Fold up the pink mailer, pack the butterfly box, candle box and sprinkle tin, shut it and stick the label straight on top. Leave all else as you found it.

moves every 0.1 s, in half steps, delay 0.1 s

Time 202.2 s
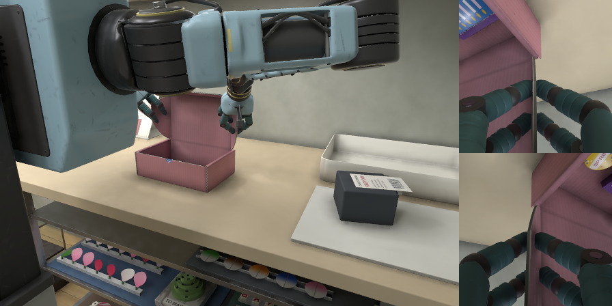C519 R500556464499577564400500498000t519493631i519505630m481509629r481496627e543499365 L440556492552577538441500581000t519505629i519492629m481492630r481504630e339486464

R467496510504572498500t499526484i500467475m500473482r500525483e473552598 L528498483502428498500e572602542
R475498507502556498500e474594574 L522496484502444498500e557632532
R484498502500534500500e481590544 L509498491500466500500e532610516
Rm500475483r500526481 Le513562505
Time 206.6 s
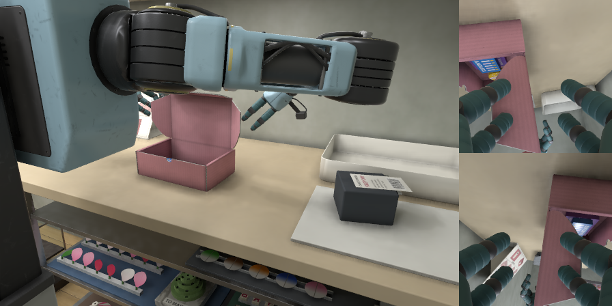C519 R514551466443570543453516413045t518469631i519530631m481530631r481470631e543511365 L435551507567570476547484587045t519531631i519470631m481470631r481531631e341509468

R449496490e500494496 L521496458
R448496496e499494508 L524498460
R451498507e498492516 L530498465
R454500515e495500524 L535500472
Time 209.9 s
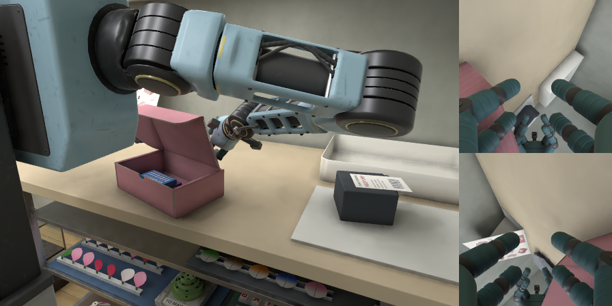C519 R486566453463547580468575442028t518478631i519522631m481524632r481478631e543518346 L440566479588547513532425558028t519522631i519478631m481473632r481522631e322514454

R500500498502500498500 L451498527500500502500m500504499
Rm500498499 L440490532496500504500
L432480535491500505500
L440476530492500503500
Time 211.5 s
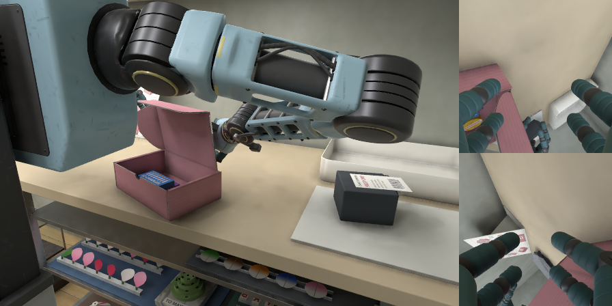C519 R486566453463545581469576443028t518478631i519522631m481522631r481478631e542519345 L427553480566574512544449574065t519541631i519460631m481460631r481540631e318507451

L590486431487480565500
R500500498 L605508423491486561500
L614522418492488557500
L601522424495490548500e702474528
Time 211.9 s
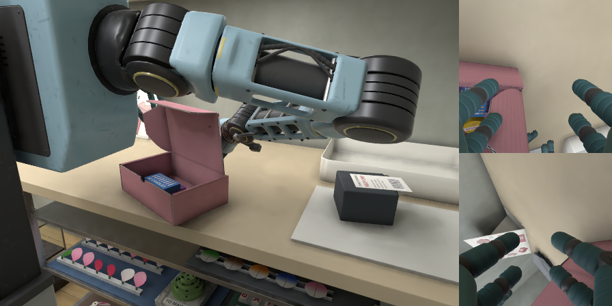C519 R486566453464545581469576443028t518478631i519522631m481522631r481478631e542519345 L437549472535593511547472584066t519541631i519459631m481459631r481541631e346500470

L581520438496492536500e663478504
Rm500501500 L549512459498496522500e601490495
L522506480e549496495
hold
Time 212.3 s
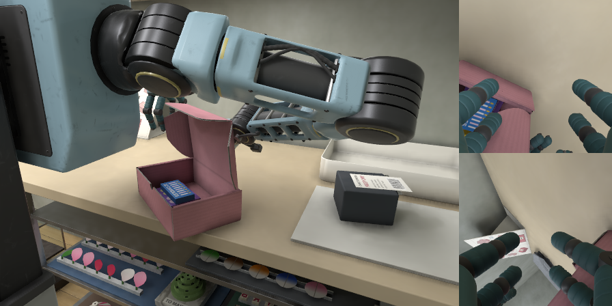C519 R486567453463545581469576443028t518478631i519522631m481521631r481478631e542519345 L454553460506599509548489587066t519541631i519459631m481458631r481541631e376496473

L498500498500500500500
Lm500500501
hold
R500498498t500493500i500507500m500508500r500493500 L496498500t500493500i500507500r500493500
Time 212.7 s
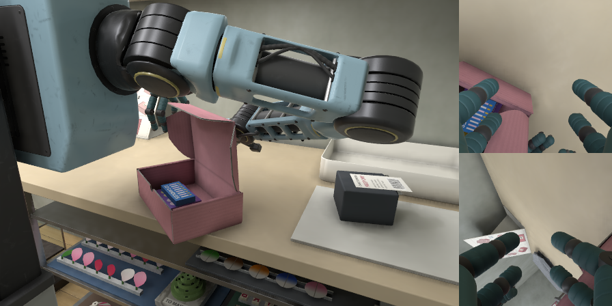C519 R486566453463545581469576443028t518478631i519522631m481522631r481478631e542519345 L455553459504600508548491587066t519541631i519459631m481458631r481541631e378496473

R506498501t500491500i500508500m500511500r500491500 L487496509498502500500t500488500i500512500r500488500
R515496506m500512500 L472496517498506500500t500488500m500499500r500488500
R531494513i500504500m500505500 L450494517496516498500t500489500i500512500r500488500
R542492519498500500500t500499500m500501500 L430496500494526497500t500496499i500506499m500507499r500494499
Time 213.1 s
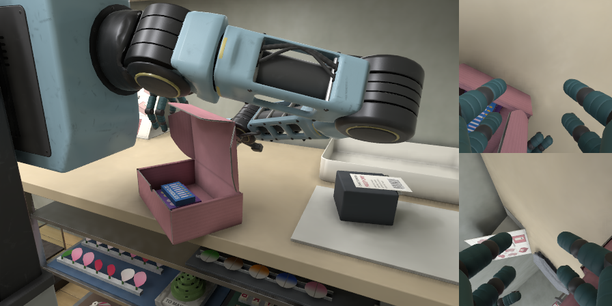C519 R487566453463545581469576443042t518470631i519529631m481531631r481471631e542518345 L454553460504600508549491587048t519531631i519467631m481458632r481533631e376496473

R552486518492500503500m500498500 L413500464492538497500t500487497i500520495m500525496r500481495
R555480512483500506500e507454511 L407508428490544499500t500498500i500503500m500510500r500497500
R556472506475500511500 L422512407490544499500m500511500
R551468497468498517500 L442514401490540499500
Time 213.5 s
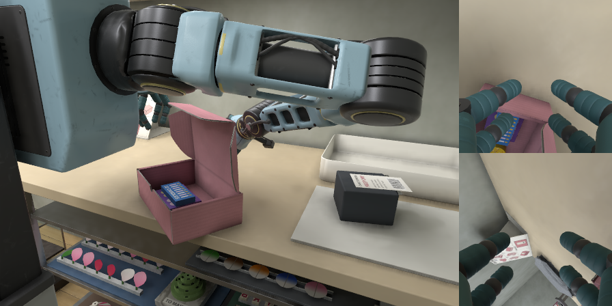C519 R496565456463548579468573440045t518469631i519530631m481532631r481469631e544512346 L441553457507600503564493576023t519521630i519481629m481473630r481519629e363498473

R547464493461496522500 L477516399492534499500i500497501
R545462493459494524500 L509520396494528499500
R547462493457494523500 L534522393494522499500
R549462493455496523500 L546524392494520499500
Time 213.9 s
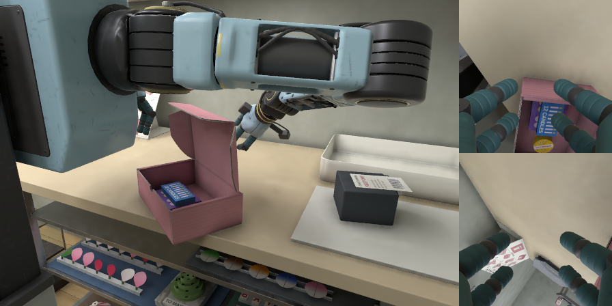C519 R503561456458558570463559428045t518469631i519530631m481531631r481469631e544508346 L435555442509600498578495563032t519524631i519476631m481476631r481524631e361500473

R549462493457496523500 L548530397494518499500
R545462493457496522500 L545538404496516500500e602514491
R535470494466496518500 L532548431
R525478497474498513500 L514554461498506498500
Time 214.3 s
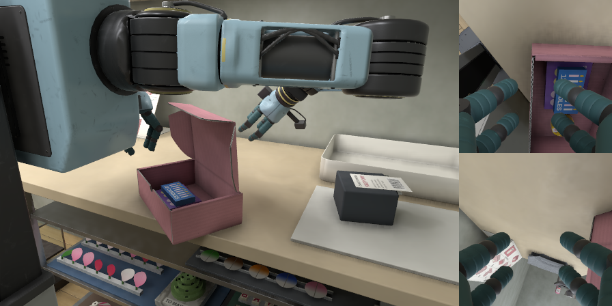C519 R512555455447567552458533415045t518469631i519530631m481531631r481469631e544506351 L442560424508600494584497553032t519524631i519476631m481476631r481524631e379502473

R510486497 L504542486498502498500
hold
R498496498498500500500
hold
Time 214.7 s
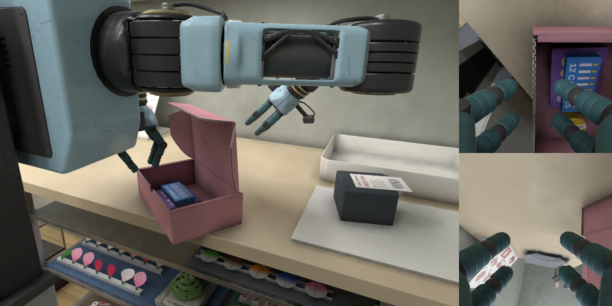C519 R516551454441569542457518411045t518469631i519530631m481531631r481469631e544506354 L446568418508599493586497550032t519524631i519476631m481476631r481524631e384505472

L498500498
R498500500
hold
L496500500
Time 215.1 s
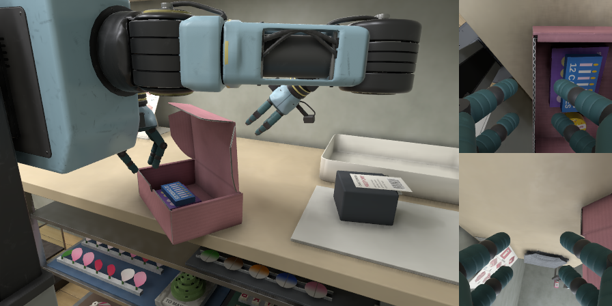C519 R517551454441569542457517411045t518469631i519530631m481531631r481469631e544506354 L446568418508599493586497550032t519524631i519476631m481476631r481524631e384506472

R494498501 L496500502
hold
hold
R496498500
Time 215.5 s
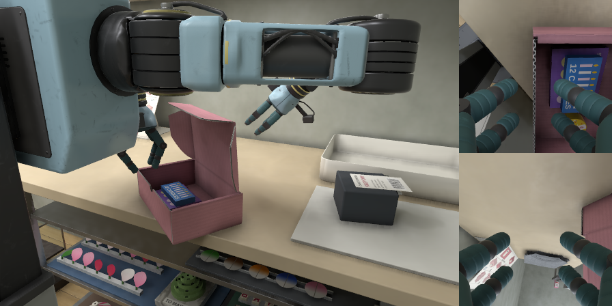C519 R516551454441569542457517411045t518469631i519530631m481531631r481469631e544506355 L446568418508599493586497550032t519524631i519476631m481476631r481524631e384506472

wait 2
L498510498t500495500i500505500m500505500r500495500
L500524496
L500540496t500495500i500505500m500505500r500495500
L500548498t500499500m500501500r500499500
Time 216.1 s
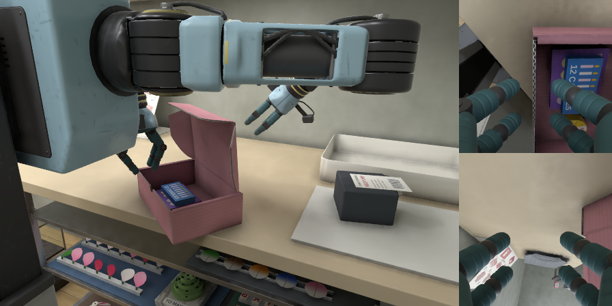C519 R516551454441569542457517411045t518469631i519530631m481531631r481469631e544506355 L446570418508599493586497550026t519521631i519479631m481479631r481521631e384506472

L498552498t500494498i500509497m500508497r500491497
L496548498t500499500i500501500m500501500r500499500
L496538500t500495499i500508498m500508498r500492498
L496526500t500502501i500498501m500498501r500502501
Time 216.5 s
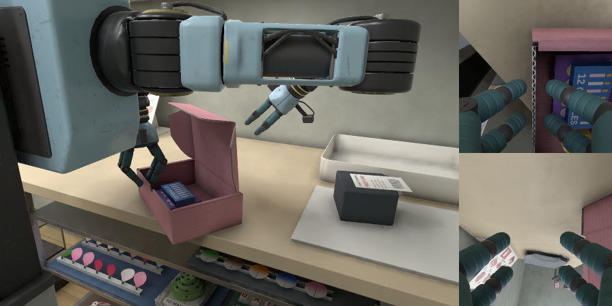C519 R516551454441569542457517411045t518469631i519530631m481531631r481469631e544506355 L446577418508599492586497550016t519517630i519484630m481483630r481516630e385511472

Lt500497499i500505499m500505499r500495499
Lt500502501i500496501m500497501r500503501
Li500497501
hold
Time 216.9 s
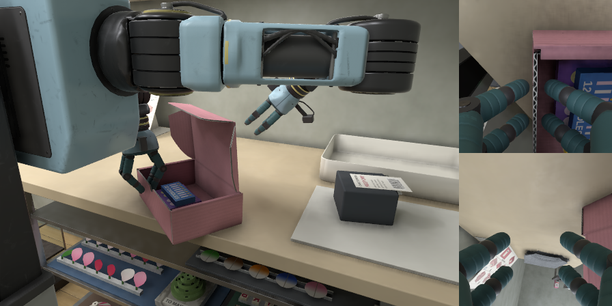C519 R516551454441569542457517411045t518469631i519530631m481531631r481469631e544506355 L446582418508599493586497550013t519516630i519487630m481486630r481514630e385512471

Lm500498501r500502501
L498500500
Lt500495500i500505500m500504500r500496500
Lr500495500
Lt500494500i500505500m500505500r500495500
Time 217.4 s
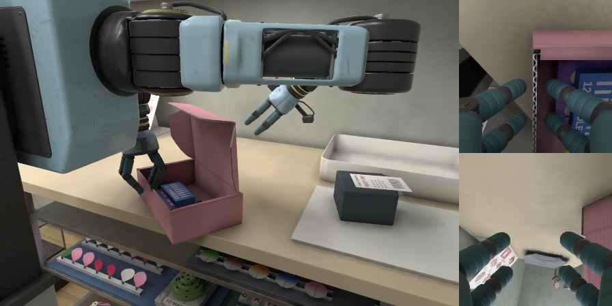C519 R516551454441569542457517411045t518469631i519530631m481531631r481469631e544506355 L446582418508599493586497550014t519515631i519485631m481485631r481515631e385512471

Lt500494500i500505500m500504500r500495500
Lt500494500i500505500m500504500r500495500
Lt500494500i500505500m500504500r500495500
Lt500495500i500501500m500504500r500495500
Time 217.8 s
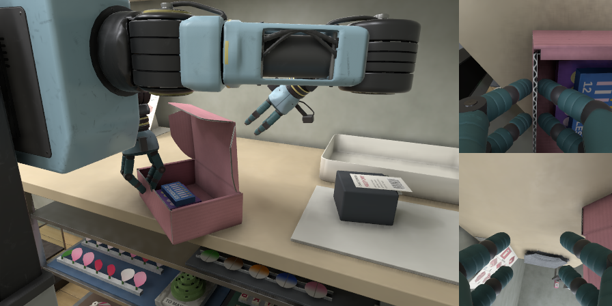C519 R516551454441569542457517411045t518469631i519530631m481531631r481469631e544506355 L446582418508599493586497550001t519508631i519490631m481489631r481510631e385512471

Lt500499499m500504500r500495500
Lt500494497i500509496m500507497r500493497
Lt500484491i500525486m500522488r500480488
Lt500476485i500536475m500533476r500468476
Lt500474483i500538472m500535473r500466473
L496498502500498500500t500475484i500537472
L495498510500494500500m500534474r500467474
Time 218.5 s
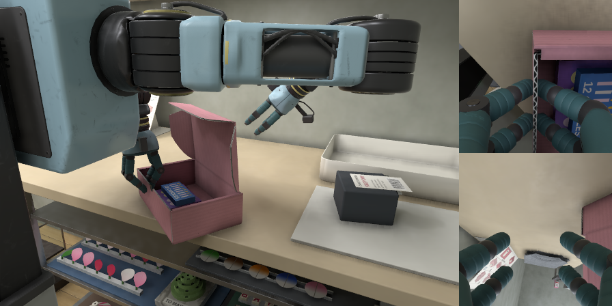C519 R516551454441569542457517411045t518469631i519530631m481531631r481469631e544506355 L446582418508599493586497550000t519505630i519493631m481493630r481505630e385512471

L491498523500488500500
L488500537500482500500
L485500547500478500500
L484500551500474500500
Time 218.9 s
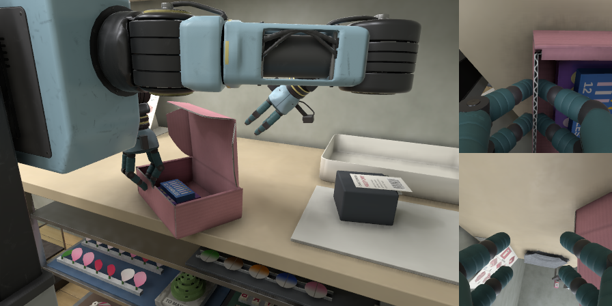C519 R516551454441569542457517411045t518469631i519530631m481531631r481469631e544506355 L445582422508599493583497556000t519505630i519493631m481493630r481505630e382512472

L486498553500474498500
L486498553500474498500
L488498553500474500500
L488498553500474500500
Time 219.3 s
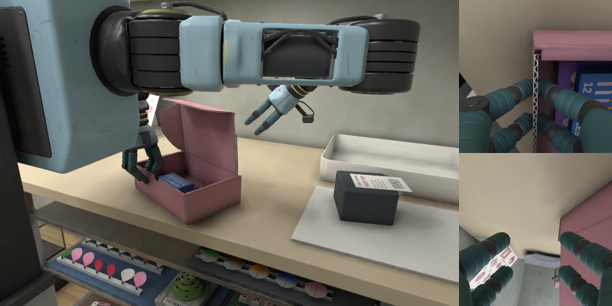C519 R516551454441569542457517411045t518469631i519530631m481531631r481469631e544506355 L443582431510599494573497568000t519505630i519493631m481493630r481505630e375512473

L490498555500474500500
L490498555502474500500e470490501
L490500553502474500500e472488501
L492500553502474500500
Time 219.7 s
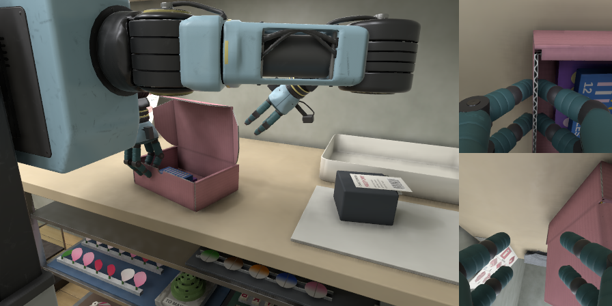C519 R516551454441569542457517411045t518469631i519530631m481531631r481469631e544506355 L441582440510599496562497578000t519505630i519493631m481493630r481505630e368511473

L492500553500474498500
L494498554500474498500
L495498548500476500500
L496498538500480500500
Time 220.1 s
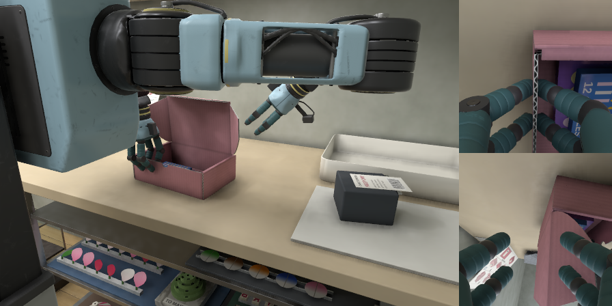C519 R516551454441569542457517411045t518469631i519530631m481531631r481469631e544506355 L441582450511599497550497587000t519505630i519493631m481493630r481505630e364510473

L495498526
hold
hold
hold
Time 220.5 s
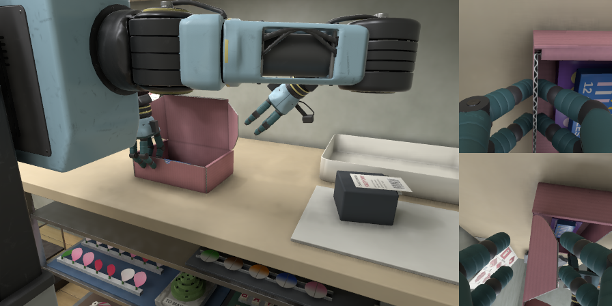C519 R516551454441569542457517411045t518469631i519530631m481531631r481469631e544506355 L440582454511599498544497590000t519505630i519493631m481493630r481505630e362510473

hold
R496500520504500496500t500501500i500499500m500499500r500501500
R492500537509502495500 L498500500500498500500
R479500544509502495500
R468500535m500499500 L498500500
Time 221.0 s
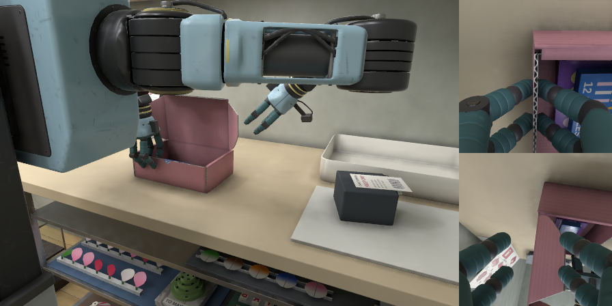C519 R516551458442569544457520412044t518470631i519530631m481530631r481470631e544506357 L440582454511599498543497590000t519505630i519493631m481493630r481505630e362510473

R460500516
R456500499 L498498498
R451500491
R449500490
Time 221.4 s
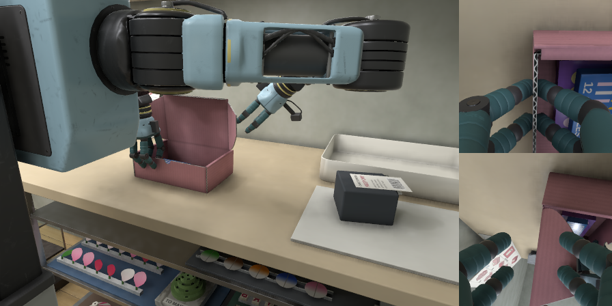C519 R509552461443569545457522412043t518470631i519530631m481530631r481470631e544506360 L440582454510599498543497590000t519505630i519493631m481493630r481505630e362510473

R448500496
R447500502
R450498513
R452498517
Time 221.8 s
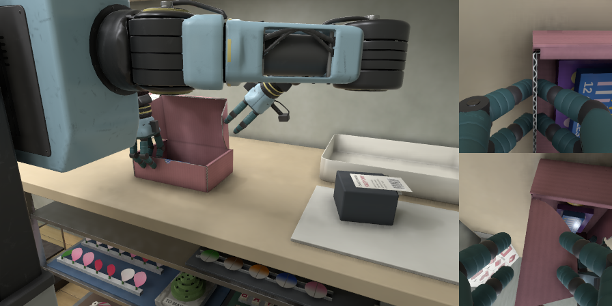C519 R501552461444569545457522412043t518470631i519530631m481529631r481470631e544506360 L440582454511599498543497590000t519505630i519493631m481493630r481505630e362510473

R455498521m500501500
R460498520
R463498522
R467498523
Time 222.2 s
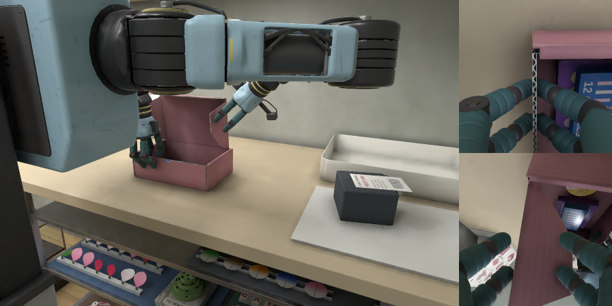C519 R494552464443569545457522412043t518470631i519530631m481529631r481470631e544506365 L440582454511599498543497590000t519505630i519493631m481493630r481505630e362510473

R476498519m500501501e495494530
R482500514e498494522 Lt500476485m500534474
hold
R496498502
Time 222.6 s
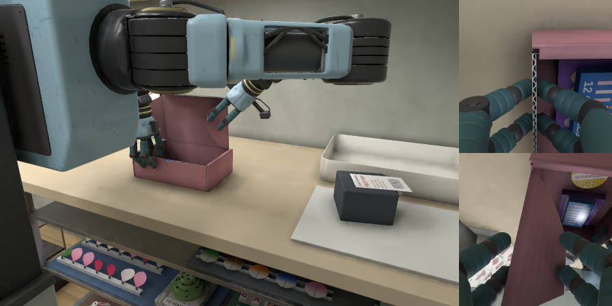C519 R491552467443569545457522412043t518470631i519530631m481530631r481470631e543505369 L440582454511599498542497591000t519505630i519493631m481493630r481505630e362510473

R509498487
R523498474
R540500462
R553500459m500499499
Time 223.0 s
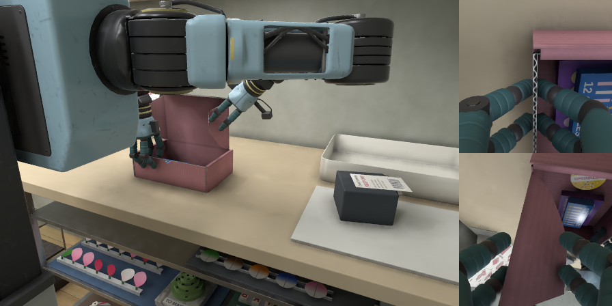C519 R493552465443569545457522412043t518470631i519530631m481531632r481469631e543505368 L440582454511599498543497590000t519505630i519493631m481493630r481505630e362510473

R561500460m500498499r500502500
R560500466m500498499
R545500477
hold
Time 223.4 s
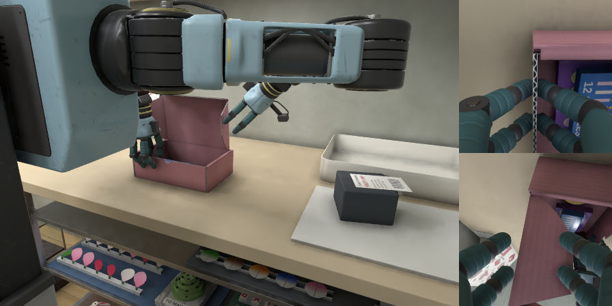C519 R503552459443569545457522412043t518470631i519530631m481530631r481470631e544506359 L440582454510599498543497590000t519505630i519493631m481493630r481505630e362510473

hold
hold
hold
R495508508489498511500
R488514517478494522500
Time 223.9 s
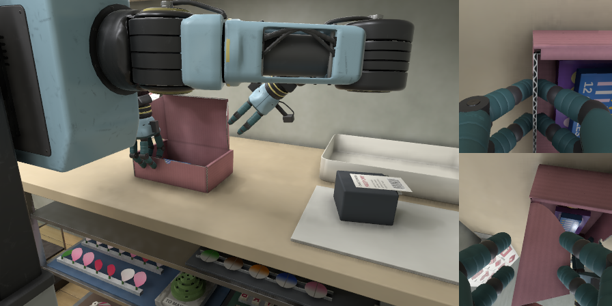C519 R505552458443569545457522412043t518470631i519530631m481530631r481471631e544506358 L440582454510599498543497590000t519505630i519493631m481493630r481505630e362510473

R474516521478494522500
R459508524
R453502523
R455498525
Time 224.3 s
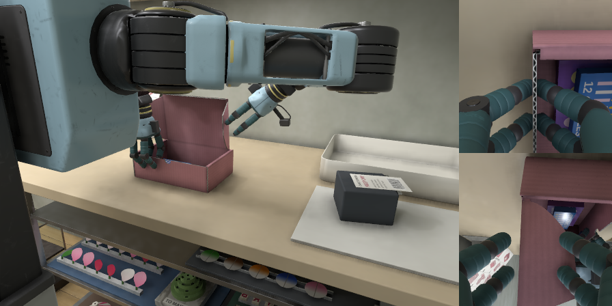C519 R502554462435567536458508410043t518470631i519530631m481529631r481471631e543507366 L440582454510599498543497590000t519505630i519493631m481493630r481505630e362510473

R463498528m500500501
R471498529e492492533
R481498522
hold
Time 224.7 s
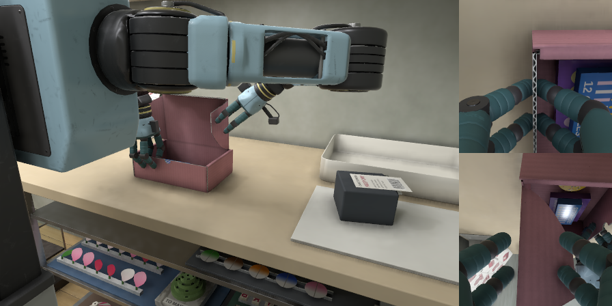C519 R495554466435567535458507409043t518470631i519530631m481530631r481471631e542507371 L440582454510599498543497590000t519505630i519493631m481493630r481505630e362510473

Lt500477486r500466473
hold
hold
R496498500t500505500i500495500m500499500r500505500
R494498501
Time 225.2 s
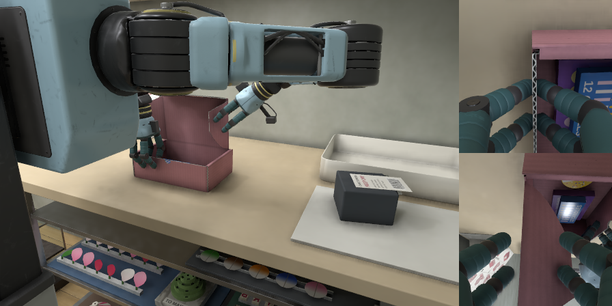C519 R494554468435567536458507409043t518470631i519530631m481530632r481471631e542506373 L440582454510599498542497591000t519505630i519493631m481493630r481505630e362510473

R494498503t500505500i500495500r500505500
R491500505t500505500i500494500r500505500
R491500507t500505500i500494500r500505500
R489500507t500505500i500494500r500505500
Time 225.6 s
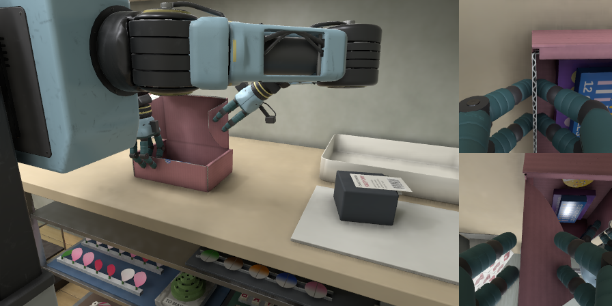C519 R494554468435567536458508410032t518476631i519524631m481529631r481476631e542506374 L440582454510599498542497591000t519505630i519493631m481493630r481505630e362510473

R491498505t500505500i500494500r500505500
R491498505t500505500i500494500r500505500
R491498505t500503500i500494500r500505500
R489498505t500499500i500494500r500500499
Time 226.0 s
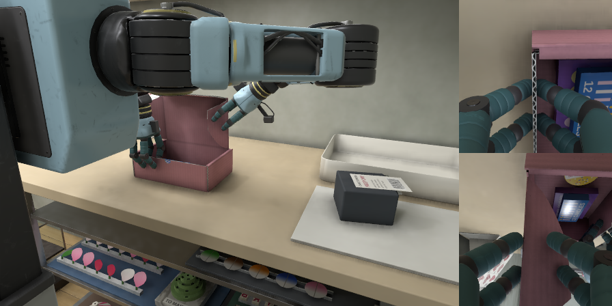C519 R493554470435567536458507409019t518482631i519517631m481529631r481481631e541506375 L440582454510599498542497591000t519505630i519493631m481493630r481505630e362510473

R489498505t500499500i500494500r500499500
R489498505i500494500
R491500505i500494500
R493500505i500494500
